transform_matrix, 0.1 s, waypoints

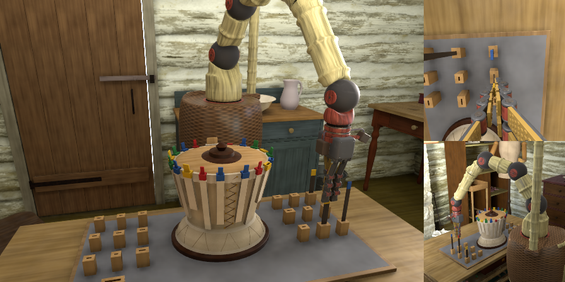R 653 -16 151, 0 0 -100, 97 -26 0, 2. Base. Camera 1141 -642 551, -84 44 -32, 47 88 0
matrix: 0.258 0.966 0.000 0.653 0.966 -0.258 0.003 -0.016 0.003 -0.001 -1.000 0.151; gripper: 0.002
base: 0.000 0.000 0.000

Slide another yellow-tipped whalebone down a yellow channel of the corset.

matrix: 0.256 0.967 -0.006 0.654 0.967 -0.256 -0.001 -0.016 -0.003 -0.006 -1.000 0.165; gripper: 0.001
base: 0.000 0.000 -0.001
